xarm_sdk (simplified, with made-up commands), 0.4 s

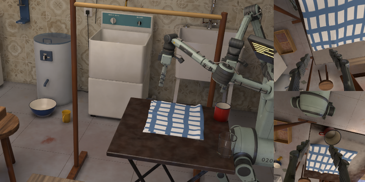R 371 108 941, 12 0 -99, 0 100 0, 70. L 699 109 934, 10 -1 -99, 0 100 -1, 70. Camera 584 1843 1664, 13 -90 -42, -98 -17 6
right.set_servo_cartesian([371.4, 108.1, 940.7, 179.8, 6.7, 179.9])
right.set_gripper_position(511)
left.set_servo_cartesian([699.2, 108.7, 934.3, -179.7, 6.0, -179.8])
left.set_gripper_position(513)

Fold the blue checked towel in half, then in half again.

right.set_servo_cartesian([479.9, 111.6, 932.0, 180.0, 13.6, 179.9])
left.set_servo_cartesian([699.6, 108.8, 933.7, -179.7, 5.9, -179.8])
